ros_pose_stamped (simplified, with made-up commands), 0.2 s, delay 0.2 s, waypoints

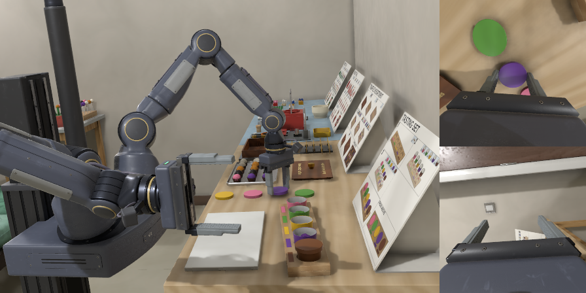R 460 -390 260, 100 -7 0, 0 0 -100, 110. L 455 349 22, 0 0 -100, -64 -77 0, 60. Base. Camera 626 -1135 520, -22 95 -22, 97 21 -9
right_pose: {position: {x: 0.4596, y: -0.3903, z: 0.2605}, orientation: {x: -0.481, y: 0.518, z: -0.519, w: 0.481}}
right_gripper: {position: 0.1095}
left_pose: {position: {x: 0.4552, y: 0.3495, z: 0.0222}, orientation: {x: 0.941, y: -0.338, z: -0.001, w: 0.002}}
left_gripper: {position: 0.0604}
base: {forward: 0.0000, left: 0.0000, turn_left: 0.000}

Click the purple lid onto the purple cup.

right_pose: {position: {x: 0.4592, y: -0.3910, z: 0.2603}, orientation: {x: -0.482, y: 0.517, z: -0.520, w: 0.480}}
left_pose: {position: {x: 0.4658, y: 0.3086, z: 0.0901}, orientation: {x: 0.941, y: -0.338, z: 0.001, w: 0.001}}
left_gripper: {position: 0.0513}
base: {forward: 0.0003, left: -0.0006, turn_left: 0.000}
